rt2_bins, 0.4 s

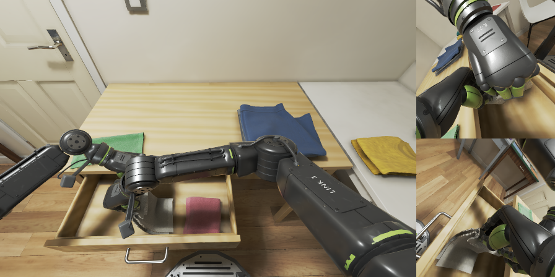R 280 234 819, 7 -6 -100, -1 100 -6, 2, tips 13 30 124, 21 48 125, 2 46 125, -12 47 121, -28 49 109. L 359 219 821, -7 -13 -99, -2 99 -13, 1, tips 16 -34 125, 23 -51 126, 1 -50 126, -13 -47 122, -28 -49 110. Base. Head 0 49. Camera 100 3 1346, 66 0 -75, 0 -100 0

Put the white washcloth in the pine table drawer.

0 127 149 106 134 129 128 255 128 128 128 128 128 128 128 128 128 128 128 128 128 128 128 126 148 105 135 127 128 255 128 128 128 128 128 128 128 128 128 128 128 128 128 128 128 128 128 128 128 128
